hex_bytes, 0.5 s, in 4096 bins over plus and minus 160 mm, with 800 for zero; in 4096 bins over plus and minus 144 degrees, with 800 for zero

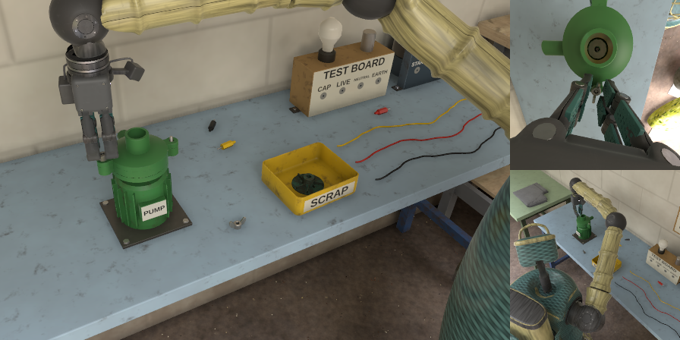R -239 550 757, 0 100 0, 25 0 -97, 20. Camera 1519, 3 62 79, 100 -5 0

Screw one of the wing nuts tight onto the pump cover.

7F781A7FA7FF80181DFB0
